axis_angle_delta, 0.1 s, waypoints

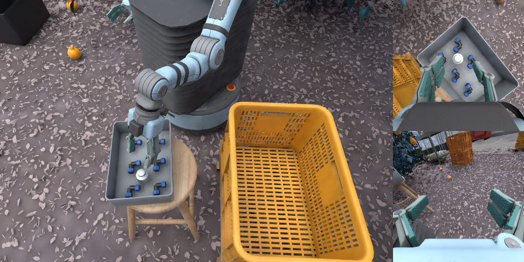R 214 -338 521, 95 13 -29, 6 -97 -23, 120. L 586 342 600, 41 7 -91, 18 -98 0, 65. Camera 700 678 1247, -38 -36 -85, -71 71 1

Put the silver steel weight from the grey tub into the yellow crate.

right position: 0.0 0.0 -3.1
left position: 0.0 0.0 -3.0
